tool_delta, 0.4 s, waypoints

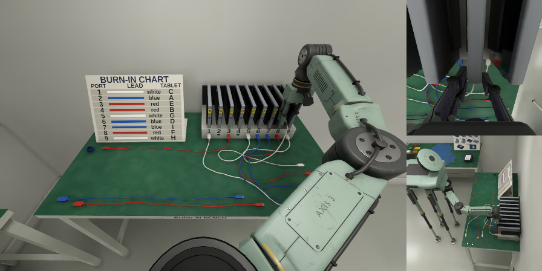R 350 412 537, 1 100 0, 100 -1 1, 29. Base. Head 0 43. Camera 1352, 0 69 73, 100 0 0

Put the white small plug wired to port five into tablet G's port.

R448504472501500520500 B500500500
